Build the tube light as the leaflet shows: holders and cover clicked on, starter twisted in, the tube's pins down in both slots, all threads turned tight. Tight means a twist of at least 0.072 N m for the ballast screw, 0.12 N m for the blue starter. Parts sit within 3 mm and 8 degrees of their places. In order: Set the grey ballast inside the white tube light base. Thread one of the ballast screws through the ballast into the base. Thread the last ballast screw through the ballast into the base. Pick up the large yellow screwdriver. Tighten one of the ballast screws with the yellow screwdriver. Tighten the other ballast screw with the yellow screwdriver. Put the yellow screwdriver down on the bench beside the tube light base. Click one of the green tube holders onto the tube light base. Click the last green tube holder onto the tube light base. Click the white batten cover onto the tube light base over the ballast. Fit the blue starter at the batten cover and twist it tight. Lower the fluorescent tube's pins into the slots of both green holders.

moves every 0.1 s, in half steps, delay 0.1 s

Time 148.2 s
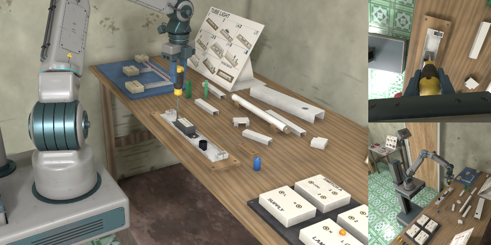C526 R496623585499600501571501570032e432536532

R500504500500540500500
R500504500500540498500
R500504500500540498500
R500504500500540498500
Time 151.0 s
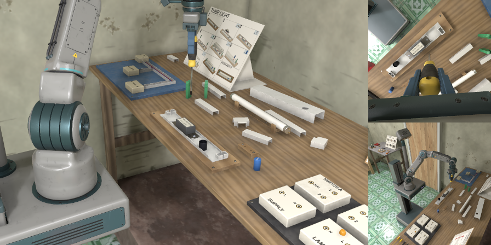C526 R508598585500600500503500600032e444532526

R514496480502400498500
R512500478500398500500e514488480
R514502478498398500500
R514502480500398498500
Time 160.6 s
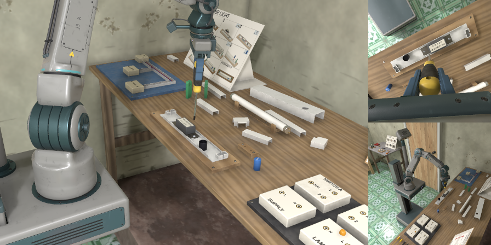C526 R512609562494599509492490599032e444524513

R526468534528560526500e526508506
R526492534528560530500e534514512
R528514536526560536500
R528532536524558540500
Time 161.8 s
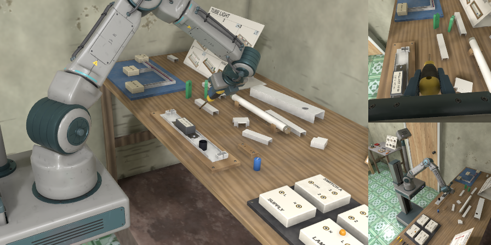C526 R527634581469568567590499543032e473544526

R500524500
R498510500500500500500
hold
hold
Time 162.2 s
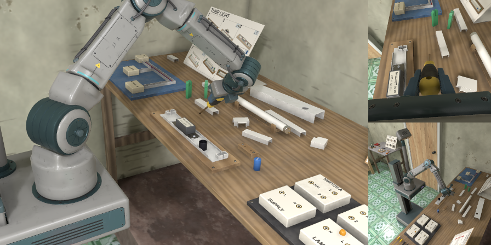C526 R527638581469567568591500542032e476548528

R500500498
hold
hold
R500502500500500500506
R500506500
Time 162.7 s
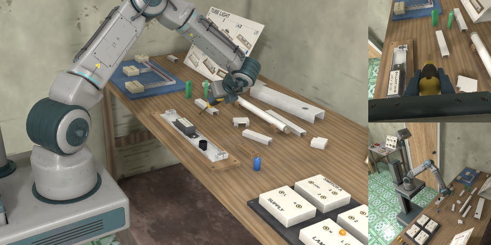C526 R527638581469567568591500542032e476548528

R502512496502500500500
R504518492
R508530482
R512542474
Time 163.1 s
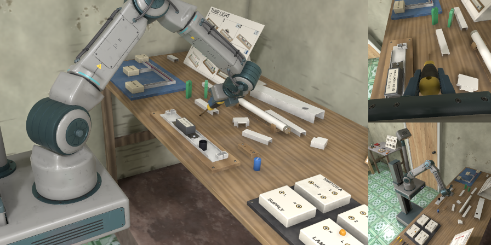C526 R528641580468566569591500542032e478549528

R514550474
R512554474
R510556476e522532510
R508556480e520534512
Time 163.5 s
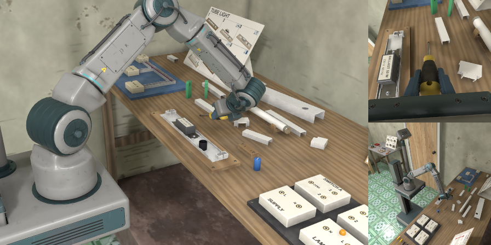C526 R530652575468565569591500542032e483554528

R506550486e518532510
R504542490
R502530494
R502520496
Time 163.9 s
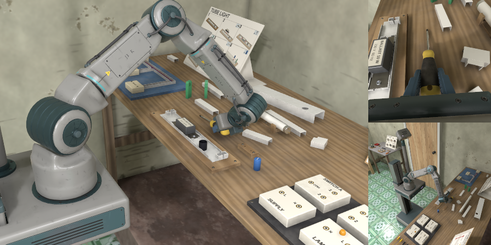C526 R532662572468565569591500542032e488561530

hold
R500502500498502500506
hold
hold
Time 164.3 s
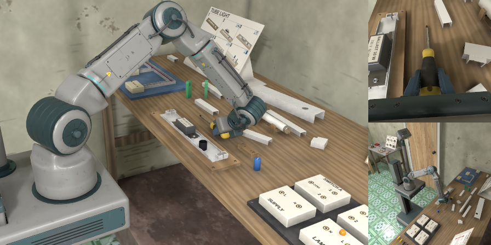C526 R532663572469566568591500542032e489563530

hold
hold
R500500500500500500516
hold
hold
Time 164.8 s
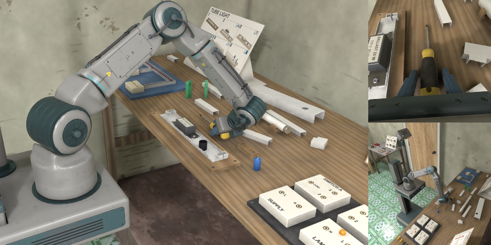C526 R532664572469566568591500542048e489563530

hold
hold
hold
R500494500
R500486500
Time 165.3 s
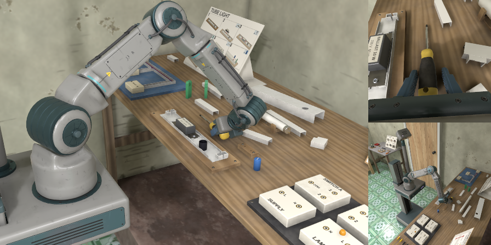C526 R532663572469566568591500542048e489563530

R500472500
R498460504
R494454520498506498500
R488454540494514498500
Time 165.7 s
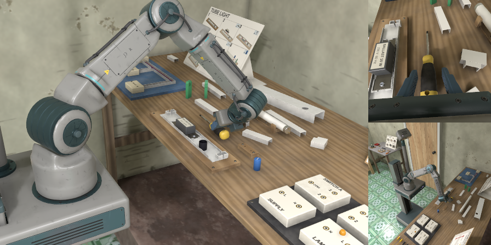C526 R531657572469566568591500541048e487559529

R475456568492524498500e434460519
R469460590492532498488e420462525
R463468604492536498500e416466525
R463472608492540498500e418474523
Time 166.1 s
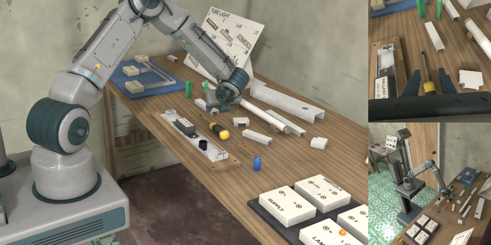C526 R526648588483570569597501523036e474550532

R461476614496542498500e418484525
R459480618498542496500e420494527
R459484616500542496500e424502529
R461486614504544496500e430512531
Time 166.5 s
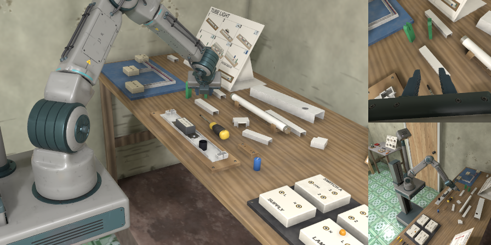C526 R518643613506573569600499493036e457547538

R463492612506542496500e438524533
R461496612508540496500e444534537
R463502608510538496500e452542537
R465504598512536496500e466546536
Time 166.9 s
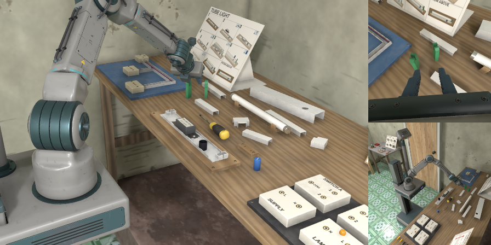C526 R510641636528569567593498463036e443551545

R475506570510526496500e480538526
R487502544508516498500e492524516
R496500520
hold
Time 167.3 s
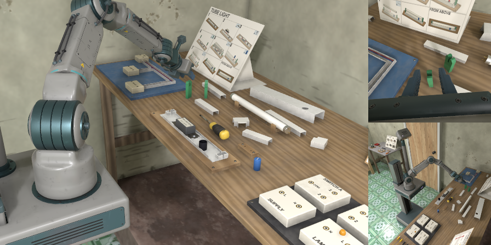C526 R505642649540564565585500448036e438558550

R500500502
hold
hold
hold
R502512502
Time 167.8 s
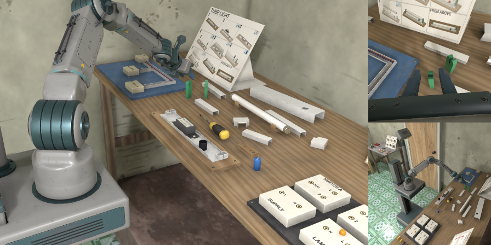C526 R505642650540564566585500448036e438559550

R506528504498498500500
R508546508
R510556512500498500500
R506554512
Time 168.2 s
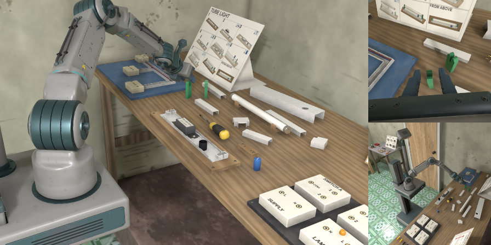C526 R506648651540565565586500448036e439563553

R506542510
R504526506
R504516502
hold
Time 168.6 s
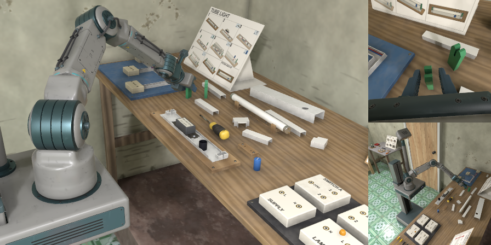C526 R507657653539564566586500449036e438572557

hold
hold
R500500500500500500464
R500500500
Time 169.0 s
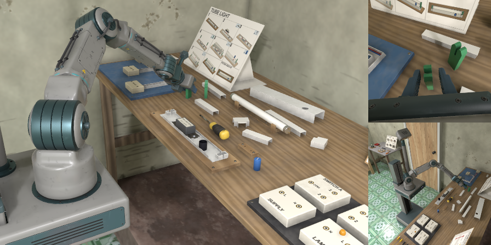C526 R507658653539564566586500449036e438573557

hold
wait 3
R500494500
R500490500
R502482498
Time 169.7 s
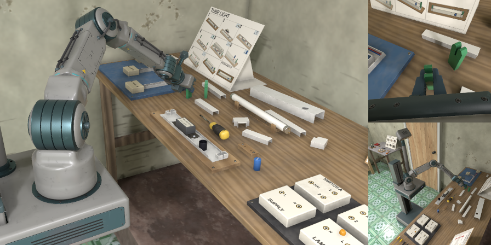C526 R507658653539564566586500449012e438573557

R502476496500502502500
R498470486500510506500e516462482
R492468474502520510500e488464484
R485472450502528514500
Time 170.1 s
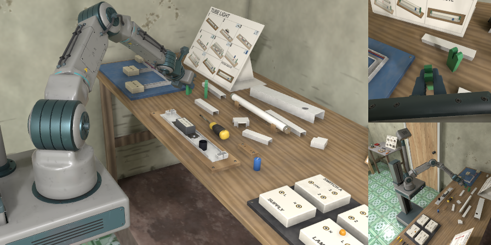C526 R508653652540565564584501446012e441567554

R475476422504536516500e432452477
R469478396504538516500e471418454
R465482378504536514500e523394428
R462486372504530512500e537400420
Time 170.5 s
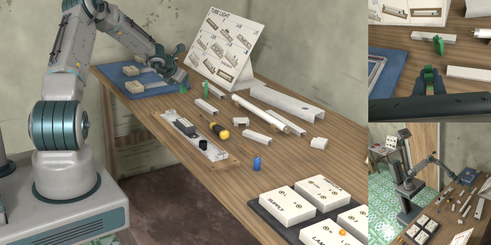C526 R502647638547568556569512428012e433555548

R456490373504526510500
R457496387502522508500
R465504404502518506500
R477514432500512504500
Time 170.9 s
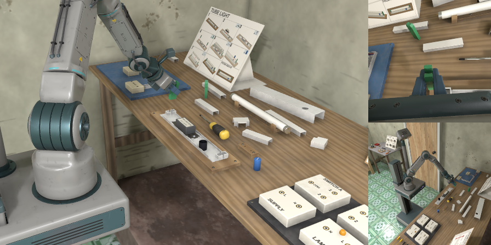C526 R493644612552569549553519417012e438537532

R486520460500506502500e522492488
R494520482e530500498
R502516492500502502500e524504500
R500508498e512504502
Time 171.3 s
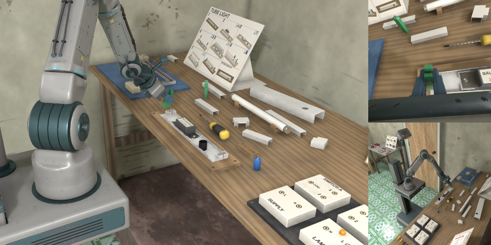C526 R490648602554570547548520415012e442534529

hold
hold
hold
R506502504
R512506508
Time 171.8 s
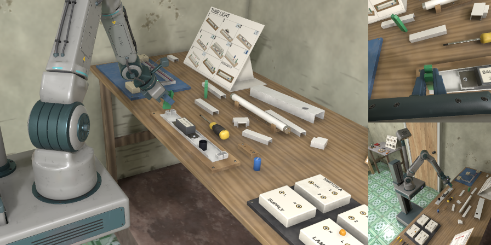C526 R490649602554570547547521414012e443534529

R516510510
R516510510e520512508
R508508506e522508504
R504506502e518504500
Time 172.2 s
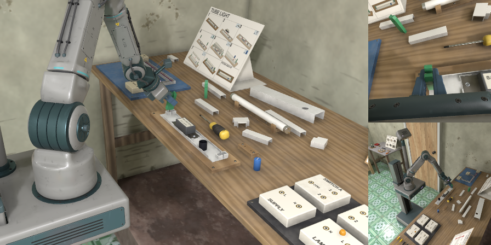C526 R493650604554570547547521414012e446536531

R500508500
R500512500
R502510500
R506504498e516504498
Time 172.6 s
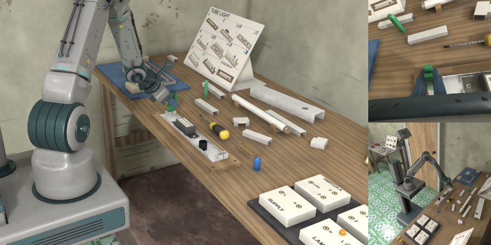C526 R493652604554570547547521414012e448538531

R508506498e522502496
R510506498498500498500e516504500
R506504500492502488500e490508514
R502502502484502478500
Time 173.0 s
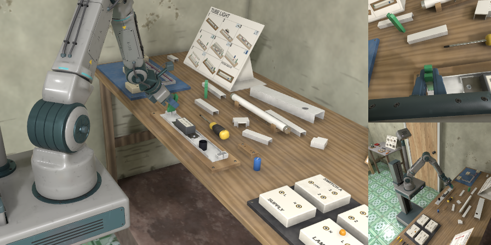C526 R494653604553570547548521415012e451538531

R500504502482502474500
R500504502484502474500
R502508500490502482500
R502512500
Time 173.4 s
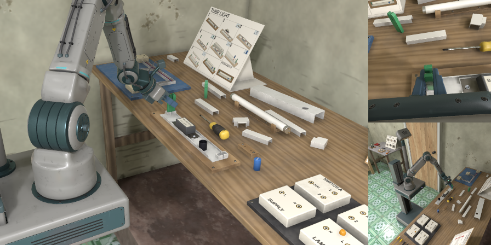C526 R493653605565566538548503413012e444541536

R504514500
R502516500498500500500
R502520500
R502520500
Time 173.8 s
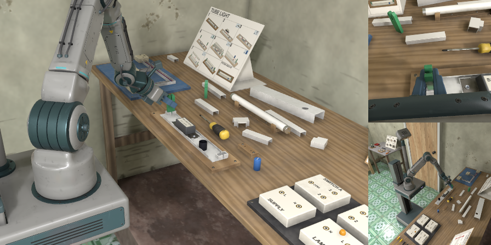C526 R492654605567564537548500412012e443543538

R502516498
hold
hold
R502512498
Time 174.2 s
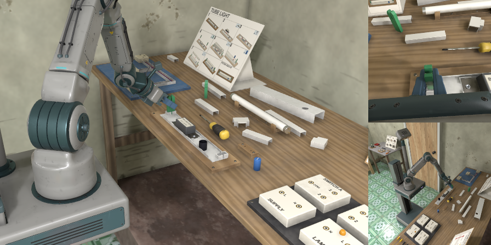C526 R492655605568564537548500412012e443543538

R502510498
R502506498
R502502498500500500500
R502500498
R502498498
hold
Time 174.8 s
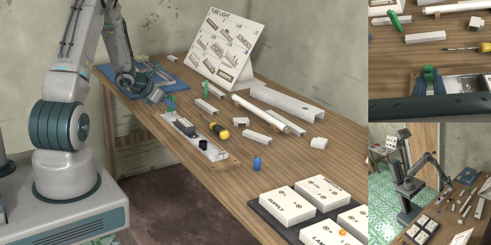C526 R492654605567564537548500412012e443543538

hold
R502496500
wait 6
R500500500500500500500
hold
hold
hold
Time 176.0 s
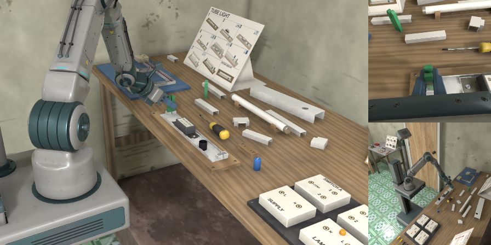C526 R492654605567564537548500412012e443543538

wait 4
R500500500500500500517
hold
hold
hold
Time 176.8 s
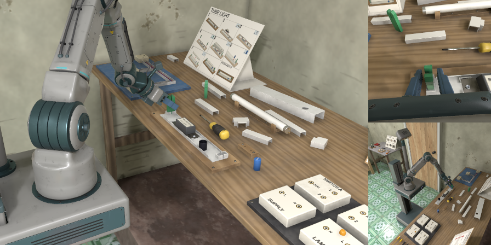C526 R492654605567564537548500412029e443543538

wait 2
R500488498
R502472498500500498500
R502454500
R504442506500498500500
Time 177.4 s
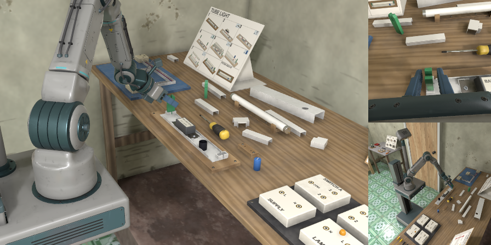C526 R493651605568564537548499412029e443541536

R512438520496490504500
R524444538492480506500
R539458562490468510500
R551472581486458512507
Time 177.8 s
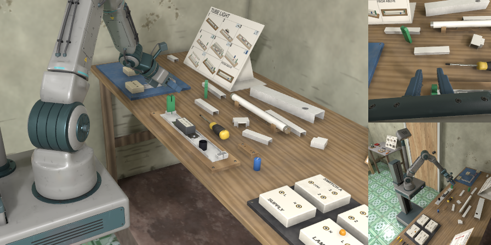C526 R496639611562567541557498418029e445535530

R555484585488454510500
R553494585492454508500
R551500583496454506500
R555506585498452506500
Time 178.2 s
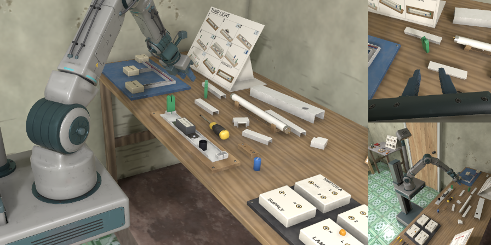C526 R507636629542575552581496441036e461540529

R557510589500450506500
R559516589504450504500
R557520583506452502500
R545520561506464502500
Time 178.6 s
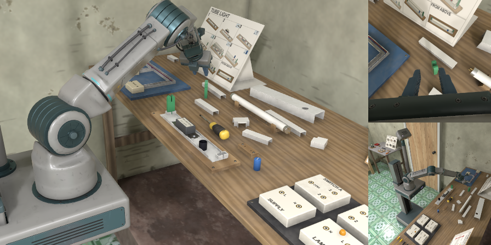C526 R519638648519576562596498473036e490562528

R530518536506478502500
R512510518504488500500
hold
hold
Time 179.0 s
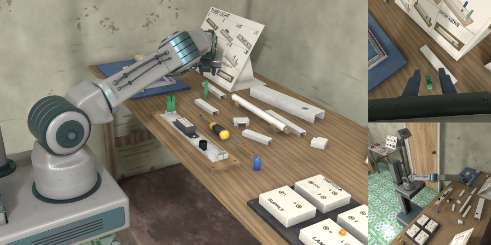C526 R524641655509574566599499488036e498583531

hold
hold
R498512500502498500500
R496528500502496502500
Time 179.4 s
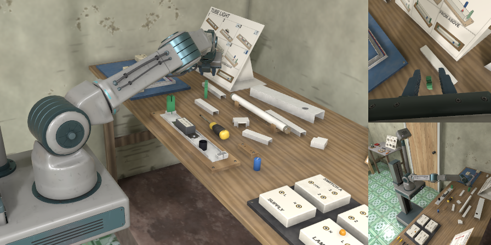C526 R524641655509574567599499488036e498583531

R496548498500494502500
R496560500
R496560500500496500500
R498550500
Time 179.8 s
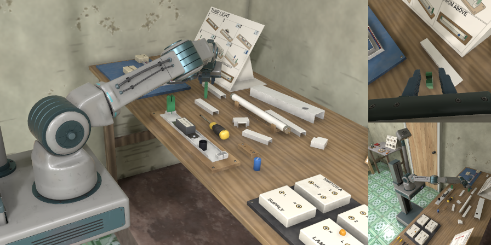C526 R523652655506574567600500492036e500589532

R502532498
R500516498
R498508498
hold
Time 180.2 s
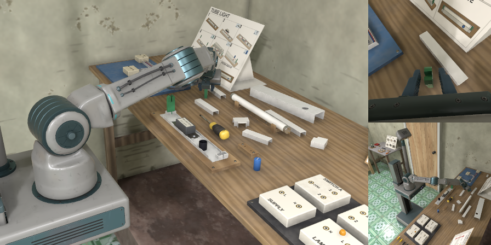C526 R523658655505574567600500493036e501593532

R500500500
R500498500500500500465
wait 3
R500500500
hold
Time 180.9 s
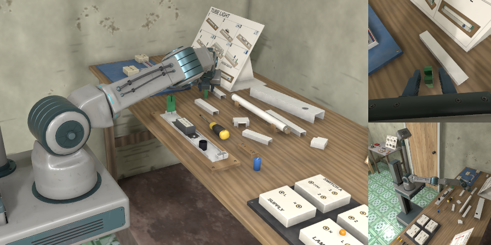C526 R523658655505574567600500493036e501593532

hold
hold
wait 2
R500496500
R500490500
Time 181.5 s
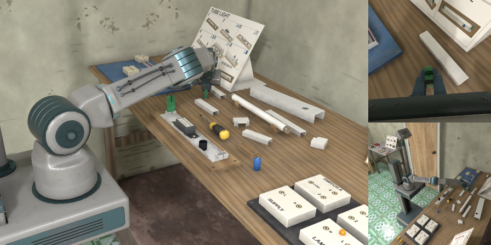C526 R523658655505574567600500493012e501593532

R502480498
R504474492500502502500
R510470474498508504500
R519466454496514506500
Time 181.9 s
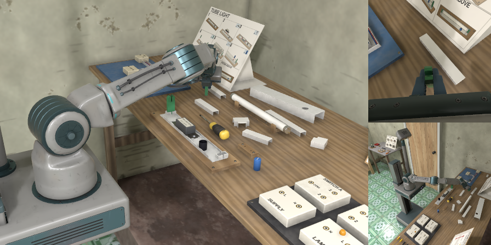C526 R523654654505574567600501491012e501591531

R533464426496522508500
R539468404496528508500e513404436
R539472386496532510500e503394430
R533476378494532510500
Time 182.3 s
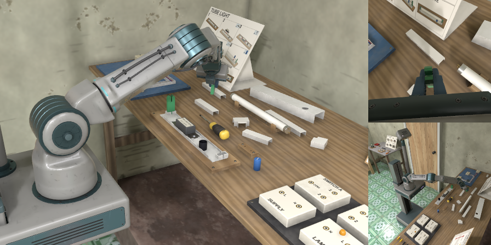C526 R530647637513576564596506474012e504575521

R527482374494532510500
R520488372496530508500
R514490370498530508500
R510492370498530506500
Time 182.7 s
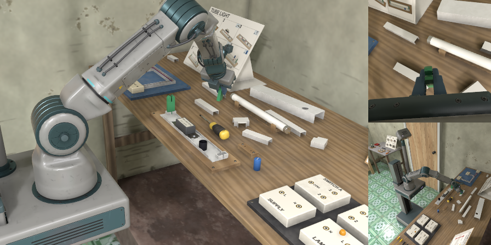C526 R536644609522579558587511452012e501554506

R510492370500530506500
R510492370500528506500
R508496370500528506500
R502500372500526504500
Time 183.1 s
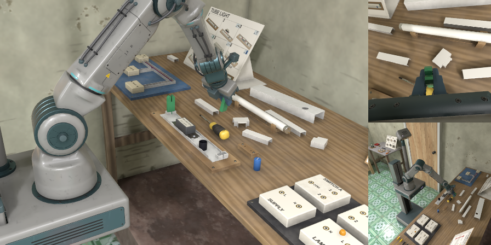C526 R538642581531580552574515434012e489537496

R493502374502524504500
R490504372502524502500
R489508374502524502500e456468479
R487508382502522502500e470476470
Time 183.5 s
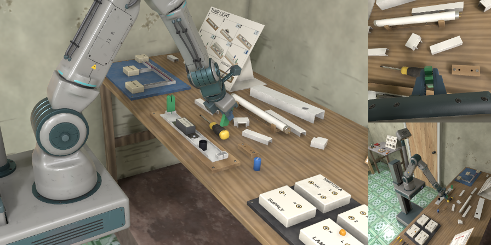C526 R536642553538579547560518422012e476526492

R491512390502520502500e480482474
R491516406502516502500e488490482
R495520438502510502500
R496522466500506500500
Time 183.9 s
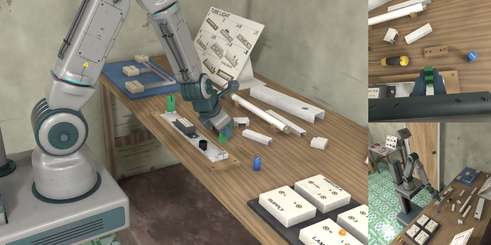C526 R534645531543579544548521415012e471522486

R498520488
R500514498
hold
R500502500
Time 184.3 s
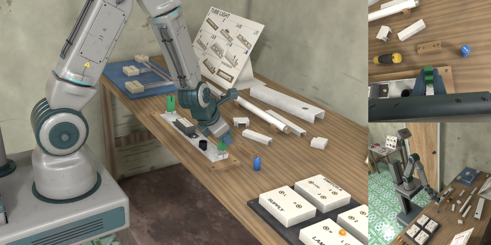C526 R534649529544579543547520414012e473523488

hold
hold
hold
R500504498
R498508498502500500500
